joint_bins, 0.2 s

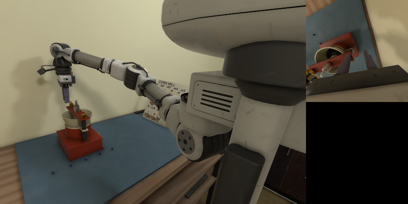R joints 15 106 -87 51 -79 102 -42, 882 128 1120, -1 0 -100, 98 -18 -1, 40. Torso joints 679. Base. Camera 88 358 1362, 65 -70 -30, -71 -70 7

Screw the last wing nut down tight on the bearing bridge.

135 128 129 132 128 128 110 92 128 128 128 128
